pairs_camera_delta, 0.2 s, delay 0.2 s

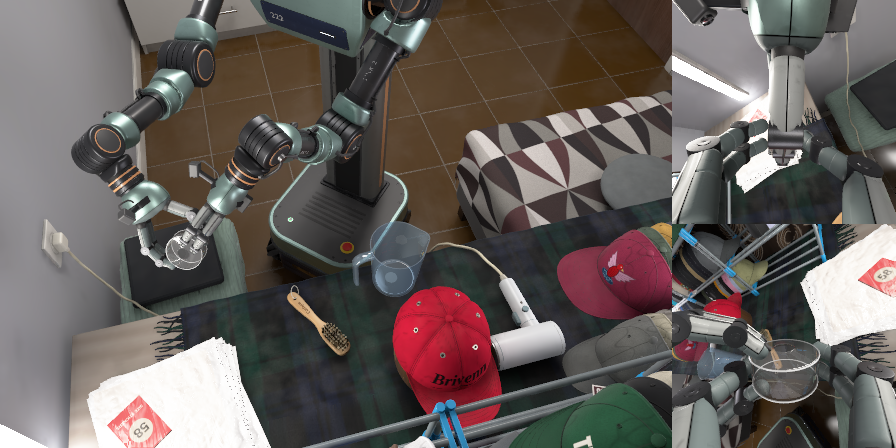R -281 47 1012, 58 76 28, -81 52 27, 60, tips 0 -38 145, 12 38 146, -12 39 146. L -262 26 1003, -61 71 36, 9 -39 92, 31, tips 0 23 143, 12 -25 145, -12 -25 145. Camera 1828, -2 -57 -82

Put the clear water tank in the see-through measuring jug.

R: position x=+0 y=+0 z=+0 grip=-15 thumb thumb_x=+0 thumb_y=+42 thumb_z=-15 index index_x=+0 index_y=-36 index_z=-11 middle middle_x=+0 middle_y=-37 middle_z=-11 | L: position x=+0 y=+0 z=+0 grip=-13 thumb thumb_x=+0 thumb_y=-11 thumb_z=-2 index index_x=+0 index_y=+10 index_z=-1 middle middle_x=+0 middle_y=+10 middle_z=-1
